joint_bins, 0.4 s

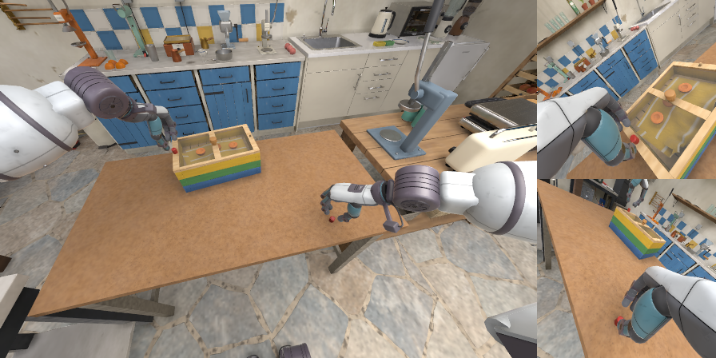R joints 91 91 -94 139 52 -35 24, 455 -301 58, 0 0 -100, 80 60 1, 28, tips 22 35 152, 30 83 154, 6 84 155. L joints 102 55 -76 105 59 -66 42, 791 229 193, -1 -1 -100, -98 20 0, 36, tips 21 -30 153, 29 -86 154, 6 -86 154. Torso joints 449. Base. Head -12 50. Camera 207 -17 601, 63 -13 -77, -21 -98 0

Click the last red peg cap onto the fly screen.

123 125 125 124 119 133 133 74 128 128 128 128 128 128 128 128 128 129 148 135 135 151 135 94 76 128 128 128 128 128 128 128 128 128 128 128 128 128 128 128
